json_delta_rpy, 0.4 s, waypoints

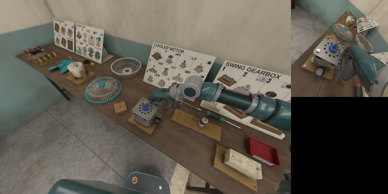R 452 22 113, -6 13 -99, 37 92 10, 7, tips 16 32 106, 19 62 107, 7 46 63, -10 43 56, -22 42 51. Base. Camera 129 12 564, 63 13 -76, 20 -98 0

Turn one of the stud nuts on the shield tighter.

{"arm": {"position": {"x": -0.1, "y": 0.1, "z": -0.2}, "rotation": {"roll": 0.1, "pitch": 0.1, "yaw": -0.1}, "grip": 0.01, "thumb": {"thumb_x": 1.6, "thumb_y": 4.4, "thumb_z": 1.1}, "index": {"index_x": 0.1, "index_y": -4.1, "index_z": 1.0}, "middle": {"middle_x": 0.0, "middle_y": -2.0, "middle_z": 12.0}, "ring": {"ring_x": 0.0, "ring_y": -3.0, "ring_z": 10.0}, "little": {"little_x": 1.0, "little_y": -3.0, "little_z": 9.0}}}
